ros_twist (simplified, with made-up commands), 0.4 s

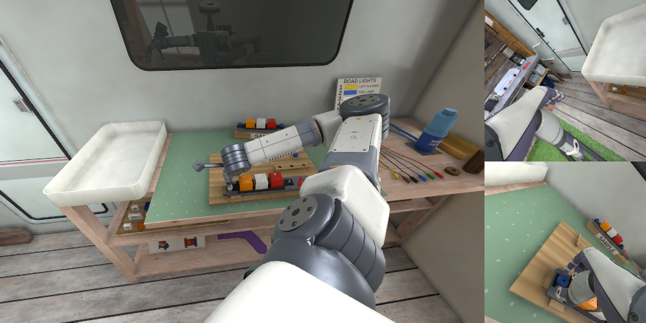R 388 -468 55, 1 -1 -100, 63 -78 1, 14, tips 17 25 124, 15 64 126, 6 45 70, -10 42 62, -22 41 56. L 625 2 258, 0 0 -100, -100 0 0, 96, tips 15 12 123, 21 -106 124, 4 -106 125, -13 -107 122, -28 -104 102. Base. Head -59 39. Camera 95 -73 553, 40 -67 -63, -86 -52 0

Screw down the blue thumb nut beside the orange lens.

right_twist: {linear: {x: 0.000, y: 0.000, z: 0.000}, angular: {x: 0.00, y: 0.00, z: 0.00}}
right_gripper: {position: 0.008}
right_thumb: {thumb_x: -0.043, thumb_y: 0.017, thumb_z: -0.001}
right_index: {index_x: 0.042, index_y: -0.015, index_z: -0.001}
right_middle: {middle_x: 0.000, middle_y: 0.000, middle_z: 0.000}
right_ring: {ring_x: 0.000, ring_y: 0.000, ring_z: 0.000}
right_little: {little_x: 0.000, little_y: 0.000, little_z: 0.000}
left_twist: {linear: {x: 0.000, y: 0.000, z: 0.000}, angular: {x: 0.00, y: 0.00, z: 0.00}}
left_gripper: {position: 0.096}
left_thumb: {thumb_x: 0.000, thumb_y: 0.000, thumb_z: 0.000}
left_index: {index_x: 0.000, index_y: 0.000, index_z: 0.000}
left_middle: {middle_x: 0.000, middle_y: 0.000, middle_z: 0.000}
left_ring: {ring_x: 0.000, ring_y: 0.000, ring_z: 0.000}
left_little: {little_x: 0.000, little_y: 0.000, little_z: 0.000}
cmd_vel: {linear: {x: 0.000, y: 0.000}, angular: {z: 0.000}}
head: {pan: 0.00, tilt: 0.00}
